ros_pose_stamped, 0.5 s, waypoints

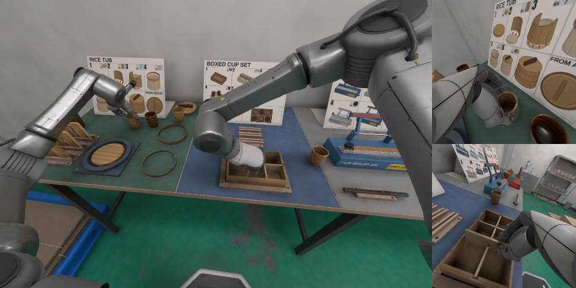R 482 -62 72, 28 -5 -96, -6 -100 3, 1, tips 17 41 134, 27 57 135, 7 58 135, -11 46 60. L 739 501 70, 34 -14 -93, -37 -93 0, 49, tips 13 -15 134, 26 -81 135, 6 -81 135, -11 -44 71. Base. Head 6 43. Camera 138 12 496, 72 8 -69, 11 -99 0
right_pose: {position: {x: 0.4817, y: -0.0625, z: 0.0719}, orientation: {x: 0.990, y: -0.027, z: 0.140, w: 0.021}}
right_gripper: {position: 0.0006}
right_thumb: {thumb_x: 0.0169, thumb_y: 0.0407, thumb_z: 0.1338}
right_index: {index_x: 0.0268, index_y: 0.0565, index_z: 0.1355}
right_middle: {middle_x: 0.0067, middle_y: 0.0583, middle_z: 0.1352}
right_ring: {ring_x: -0.0107, ring_y: 0.0463, ring_z: 0.0599}
left_pose: {position: {x: 0.7390, y: 0.5010, z: 0.0705}, orientation: {x: 0.964, y: -0.187, z: 0.183, w: 0.035}}
left_gripper: {position: 0.0492}
left_thumb: {thumb_x: 0.0128, thumb_y: -0.0154, thumb_z: 0.1338}
left_index: {index_x: 0.0259, index_y: -0.0807, index_z: 0.1353}
left_middle: {middle_x: 0.0065, middle_y: -0.0809, middle_z: 0.1352}
left_ring: {ring_x: -0.0108, ring_y: -0.0436, ring_z: 0.0705}
base: {forward: 0.0000, left: 0.0000, turn_left: 0.000}
head: {pan: 0.111, tilt: 0.759}

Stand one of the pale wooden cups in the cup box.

right_pose: {position: {x: 0.4821, y: -0.0621, z: 0.0420}, orientation: {x: 0.989, y: -0.027, z: 0.141, w: 0.020}}
right_thumb: {thumb_x: 0.0130, thumb_y: 0.0527, thumb_z: 0.1298}
right_index: {index_x: 0.0244, index_y: 0.0495, index_z: 0.1332}
right_middle: {middle_x: 0.0066, middle_y: 0.0547, middle_z: 0.1337}
right_ring: {ring_x: -0.0107, ring_y: 0.0463, ring_z: 0.0598}
left_pose: {position: {x: 0.7390, y: 0.5011, z: 0.0706}, orientation: {x: 0.964, y: -0.187, z: 0.183, w: 0.035}}
left_gripper: {position: 0.0342}
left_thumb: {thumb_x: 0.0138, thumb_y: -0.0293, thumb_z: 0.1323}
left_index: {index_x: 0.0247, index_y: -0.0725, index_z: 0.1343}
left_middle: {middle_x: 0.0065, middle_y: -0.0730, middle_z: 0.1332}
left_ring: {ring_x: -0.0107, ring_y: -0.0437, ring_z: 0.0645}
base: {forward: -0.0003, left: -0.0003, turn_left: -0.001}
